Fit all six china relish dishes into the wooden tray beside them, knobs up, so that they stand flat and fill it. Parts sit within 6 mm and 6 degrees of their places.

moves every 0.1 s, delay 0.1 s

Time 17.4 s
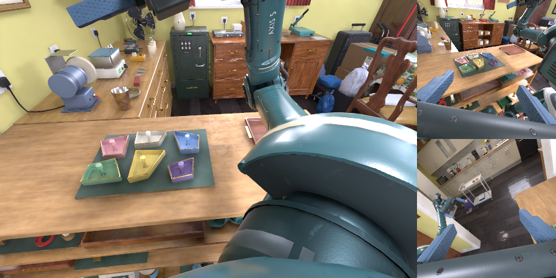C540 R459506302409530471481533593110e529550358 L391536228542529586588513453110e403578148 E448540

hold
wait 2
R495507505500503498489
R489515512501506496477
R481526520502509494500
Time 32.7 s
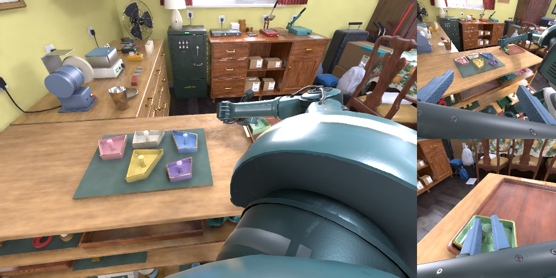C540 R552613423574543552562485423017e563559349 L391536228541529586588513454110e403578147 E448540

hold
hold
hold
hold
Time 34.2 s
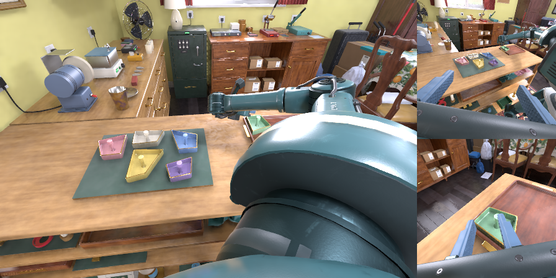C540 R535602417560548564578482441038e566553348 L391536228541529586588513454110e403578147 E448540

R443501484495481502500e488508505
R443501484496481502500
R444501484496481502500
R444501483495481502500
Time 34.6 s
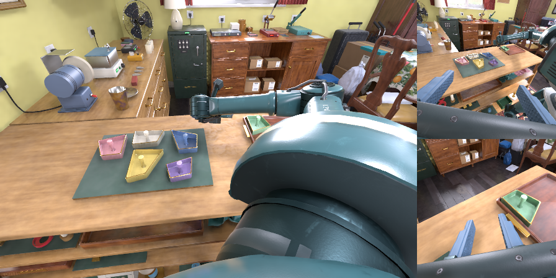C540 R510602409538554575592481467041e561557350 L391536228541529586588513454110e403578147 E448540

R444500483495481502500
R444501483495481502500
R443501484495482502500
R443501483495481502500
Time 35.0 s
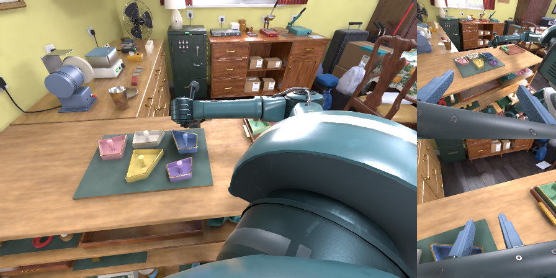C540 R486602402515561578598482496041e553563352 L391536228541529586588513454110e403578147 E448540

R444500483495481502500
R445500483496481502500
R444501482496481502500e473506503
R443501482495481502500
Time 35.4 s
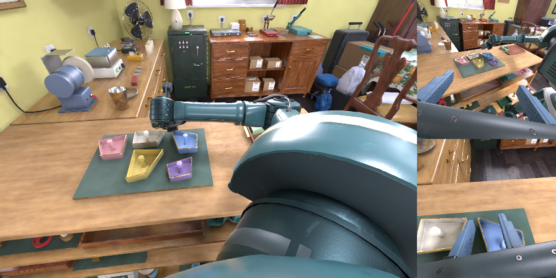C540 R461602394491566574596485524041e541568353 L391536228541529586588513454110e403578147 E448540

R443500482495481502500
R444500482495481502500
R445501482495481502500
R445500482495481502500
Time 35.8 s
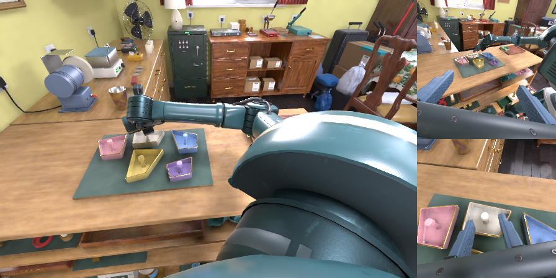C540 R437602386470571563585490551041e528571354 L391536228541529586588513454110e403578147 E448540

R449500483495481502500
R456500485495482502500
R467501489496485502500
R479501493498490502500
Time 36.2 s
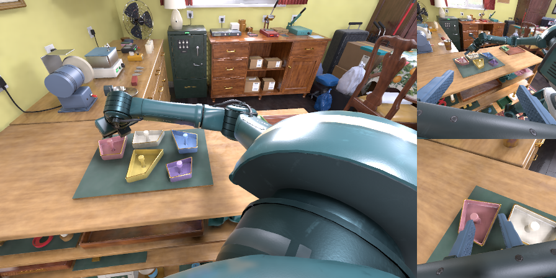C540 R415602378453575547568497573041e515572352 L391536228541529586588513454110e403578147 E448540

R491500496499495501500
R498500499
hold
hold
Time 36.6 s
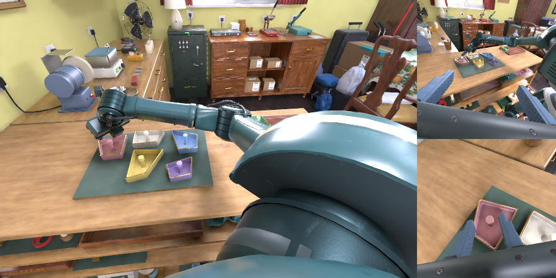C540 R409602376447575540561500580041e512572351 L391536228541529586588513454110e403578147 E448540

R497508503
R494517506
R492522508
R492522508
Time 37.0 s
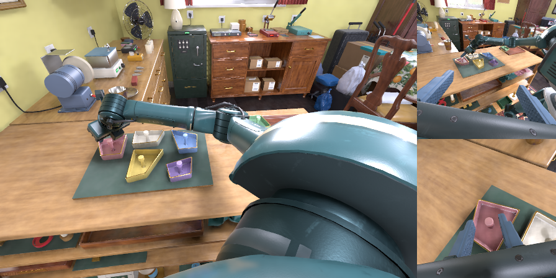C540 R407607378447575540561500580041e511573351 L391536228541529586588513454110e403578147 E448540

R494517506
R496511503
R498505502
hold
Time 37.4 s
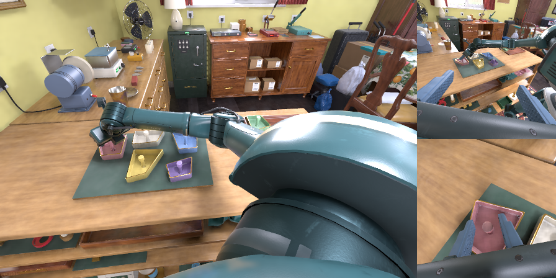C540 R405614380447575540561500579041e508575349 L391536228541529586588513454110e403578147 E448540

hold
R500500500500499500460
R500500500500500500460
R500500500500500500460
hold
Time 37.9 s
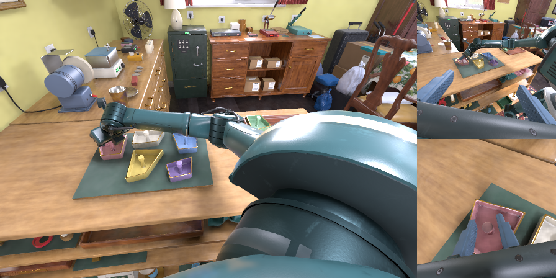C540 R405614380447575540560500580030e508575349 L391536228541529586588513454110e403578147 E448540

hold
hold
hold
hold
R500492500
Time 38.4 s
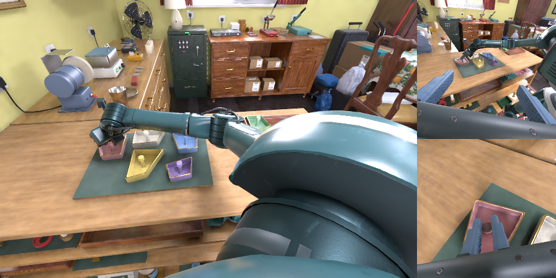C540 R404614380447575540560500580017e508575349 L391536228541529586588513454110e403578147 E448540

R501482500
R504472501500502501500
R510468501500505501500
R524472504500511500500
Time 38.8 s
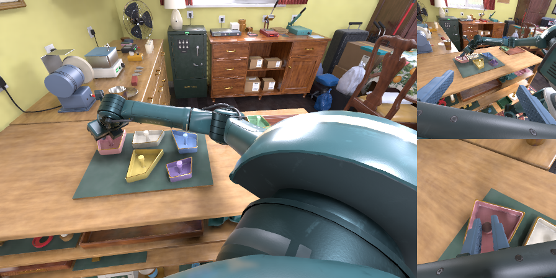C540 R406606380448575541562500578017e509573350 L391536228541529586588513454110e403578147 E448540

R538480505500515500500
R550490507500517500500
R556497508500517500500
R558500509500517500500e541493505
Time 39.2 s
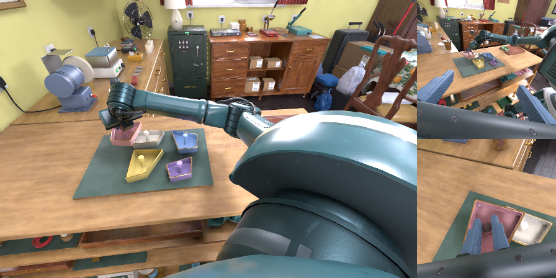C540 R423598383458574552578500563017e518571353 L391536228541529586588513454110e403578147 E448540

R558501508500517500500
R559501508500518499500
R559501508500518499500
R559501508500518500500
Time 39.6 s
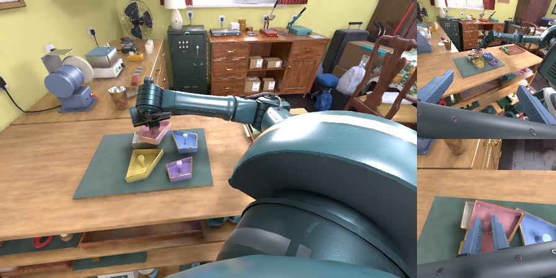C540 R448598386472574561591500541017e536567354 L391536228541529586588513454110e403578147 E448540

R559500508500517500500
R559500508499517500500
R559500508499518500500
R559501507500518499500
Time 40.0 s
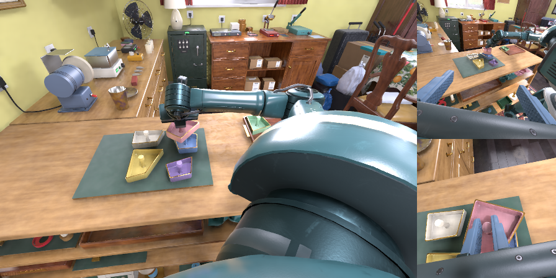C540 R474598390489575565599501516017e553561352 L391536228541529586588513454110e403578147 E448540

R558500507500517499500
R558500507500517500500
R558499507500517500500
R558500507500517500500
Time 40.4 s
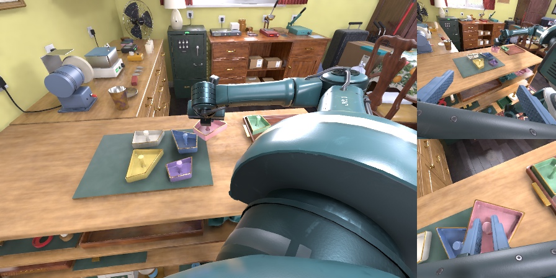C540 R499598393506575566600501490017e568548347 L391536228541529586588513454110e403578147 E448540

R558500507500517500500
R558500507500518499500
R558501506500518499500
R558502506500517500500
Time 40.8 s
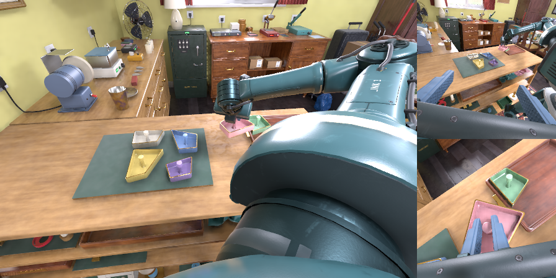C540 R524599397523575562594500465017e578534339 L391536228541529586588513454110e403578147 E448540

R557502507500517500500e511481484
R553502506500517500500e509488487
R546502505500516500500
R534501503500513500500
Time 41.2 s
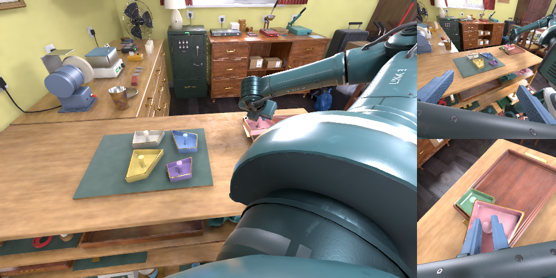C540 R548600400538575554581500442017e583525332 L391536228541529586588513454110e403578147 E448540

R522500502500510500500
R510499501
hold
hold
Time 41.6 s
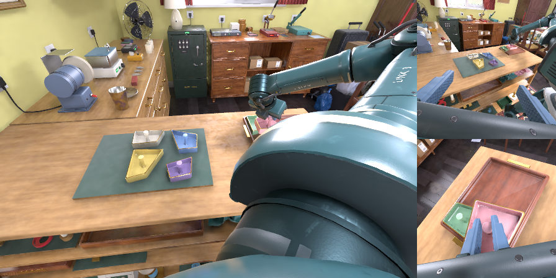C540 R557600400544575549574500433017e583523331 L391536228541529586588513454110e403578147 E448540

hold
R502502497
R504505495
R504509495
R503512496
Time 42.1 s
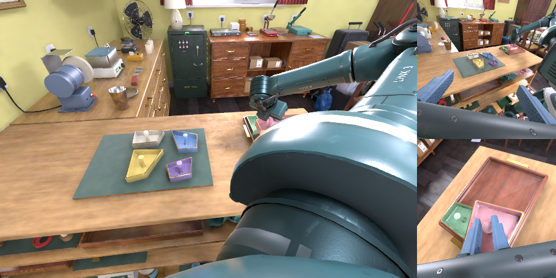C540 R557601399544575550574500433017e584523330 L391536228541529586588513454110e403578147 E448540

R502515498
R500516500
R500517501
R500516501
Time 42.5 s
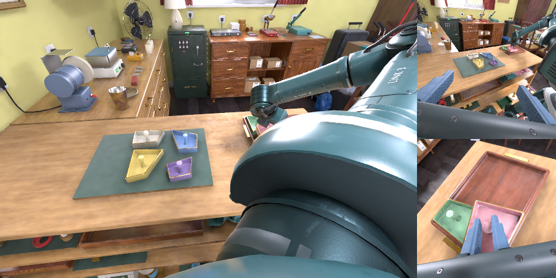C540 R558607398544575550574500433017e583524332 L391536228541529586588513454110e403578147 E448540

R497513500
R494509498
R495506498
R497504499
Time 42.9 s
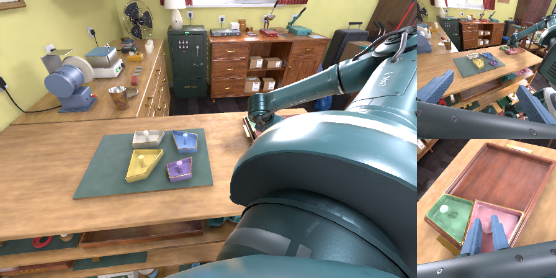C540 R557613398544575550574500433017e581527335 L391536228541529586588513454110e403578147 E448540

R499502499
hold
hold
R500501499499500500519
hold
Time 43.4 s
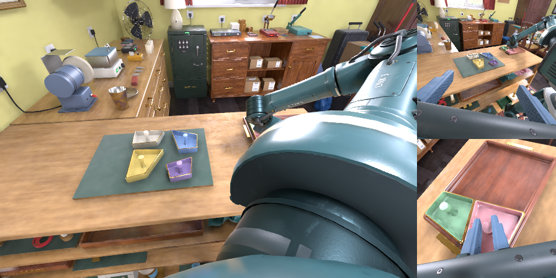C540 R557614398545574550574500433017e581528335 L391536228541529586588513454110e403578147 E448540

R500501499
hold
hold
hold
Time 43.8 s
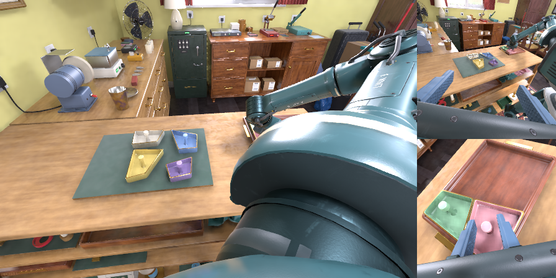C540 R557615398545575549574500433036e581529335 L391536228541529586588513454110e403578147 E448540

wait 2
R499493499
R496486498
R487479495500497500500
R475476493500493501503
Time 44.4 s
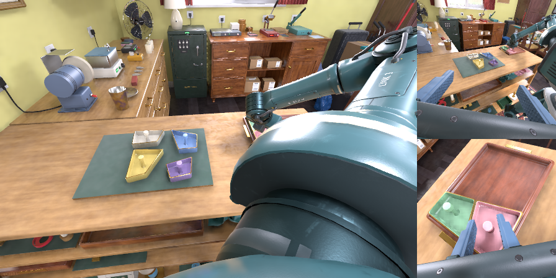C540 R555611397544575549575500433036e581527335 L391536228541529586588513454110e403578147 E448540

R464478492500491500500
R456484492500491500500
R451493493499491500500
R450498494499490500500
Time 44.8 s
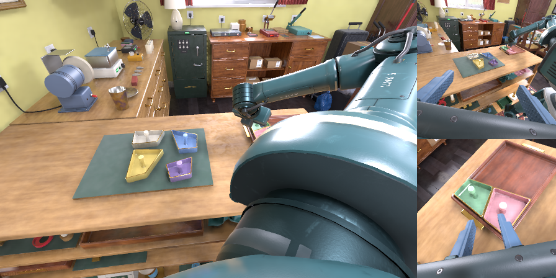C540 R539602394537575555583500444039e581528335 L391536228541529586588513454110e403578147 E448540

R450500493500490501500
R450500493500491501503
R449501493499491500500
R449501493499490500500
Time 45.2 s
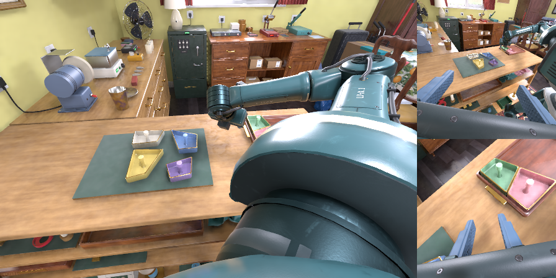C540 R517602391528576559590500456042e574540343 L391536228541529586588513454110e403578147 E448540

R450501493500490500500
R451500493500490500500
R450500493499490500500
R451500493499490501500e463522510
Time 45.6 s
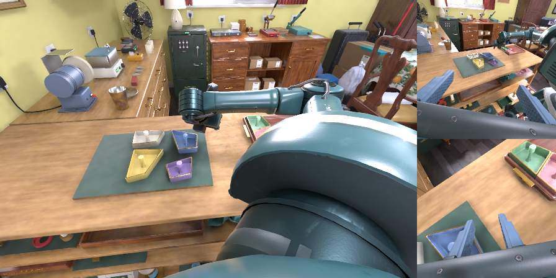C540 R495602387519577561596500470042e561556350 L391536228541529586588513454110e403578147 E448540

R455501494500490501500
R460501495500491500500
R470501496500493500500
R481500497500494500500
